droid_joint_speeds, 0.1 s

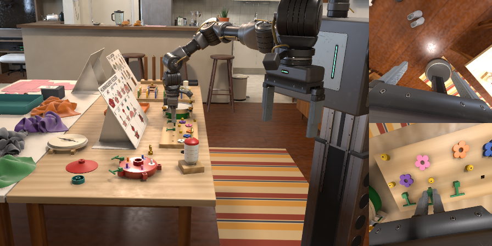R joints 71 95 -109 83 -54 8 113, 231 -706 53, -4 3 -100, 54 84 0, 12. L joints 125 32 -113 96 -84 28 149, 544 295 370, 0 0 -100, 0 -100 0, 110. Torso joints 790. Base. Camera 1104 793 597, -50 -81 -31, -85 52 2

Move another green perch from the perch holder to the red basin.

[0.15, 0.05, 0.42, 0.43, -0.51, -0.29, -0.05, 1.00, 0.00, -0.01, 0.00, -0.02, 0.00, 0.00, -0.01, 0.00, -0.001, 0.000, 0.000, 0.00]
